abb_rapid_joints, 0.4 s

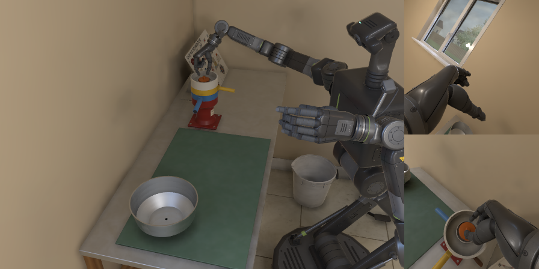R joints 72 70 -39 54 95 -82 -11, 501 -579 276, 1 38 -93, 100 -4 -1, 14, tips 15 26 124, 15 68 126, 7 43 74, -10 40 66, -21 39 59. L joints 51 64 12 126 65 -64 95, 415 308 601, 66 -75 -10, -72 -59 -36, 87, tips 15 12 123, 18 -105 124, 4 -75 120, -13 -83 122, -27 -93 107. Torso joints 299. Base. Camera 718 999 1064, -10 -80 -59, -99 15 -3
T_ROB_R: MoveAbsJ [72.3,70.2,-38.9,53.9,94.6,-81.8,-10.7], vmax, fine, tool0;
T_ROB_R: g_MoveTo 14.0;
T_ROB_R: Set_thumb [15.2,26.3,124.4];
T_ROB_R: Set_index [15.1,67.8,125.7];
T_ROB_R: Set_middle [6.6,42.9,73.6];
T_ROB_R: Set_ring [-9.9,40.5,66.0];
T_ROB_R: Set_little [-21.5,39.5,59.1];
T_ROB_L: MoveAbsJ [51.4,64.0,11.6,125.8,64.5,-64.3,94.8], vmax, fine, tool0;
T_ROB_L: g_MoveTo 87.0;
T_ROB_L: Set_thumb [15.0,12.0,123.1];
T_ROB_L: Set_index [18.4,-105.4,124.1];
T_ROB_L: Set_middle [3.6,-74.5,119.6];
T_ROB_L: Set_ring [-12.7,-83.3,121.5];
T_ROB_L: Set_little [-27.2,-93.5,107.1];
Set_torso [299.0];
Set_base [0.0,0.0,0.0];

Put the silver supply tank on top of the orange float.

T_ROB_R: Set_thumb [15.2,26.1,124.4];
T_ROB_R: Set_index [15.0,68.0,124.9];
T_ROB_R: Set_middle [6.5,43.2,73.3];
T_ROB_R: Set_ring [-9.9,40.5,66.2];
T_ROB_R: Set_little [-21.3,39.4,58.3];
T_ROB_L: g_MoveTo 71.8;
T_ROB_L: Set_thumb [15.0,11.9,123.1];
T_ROB_L: Set_index [15.5,-105.6,124.2];
T_ROB_L: Set_middle [6.2,-43.7,74.9];
T_ROB_L: Set_ring [-10.2,-39.8,70.2];
T_ROB_L: Set_little [-21.6,-38.9,61.1];
Set_base [-0.1,0.0,0.0];
